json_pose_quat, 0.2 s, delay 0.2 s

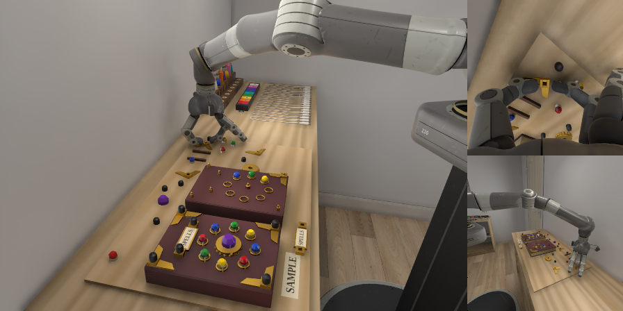R 545 -514 18, 0 0 -100, -99 -14 0, 23, tips 0 -24 158, 30 122 160, 0 22 160, -30 124 157. Base. Camera 707 467 502, -22 -85 -47, -97 24 3
{"arm": {"position": [0.545, -0.514, 0.018], "rotation": [0.000, 0.755, -0.655, 0.003], "gripper": 0.023, "thumb": [0.000, -0.024, 0.158], "index": [0.030, 0.122, 0.160], "middle": [0.000, 0.022, 0.160], "ring": [-0.030, 0.124, 0.157]}, "base": [0.000, 0.000, 0.000]}

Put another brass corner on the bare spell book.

{"arm": {"gripper": 0.012, "thumb": [0.000, -0.019, 0.158], "index": [0.030, 0.125, 0.156], "middle": [0.000, 0.017, 0.160]}, "base": [0.000, 0.000, 0.001]}
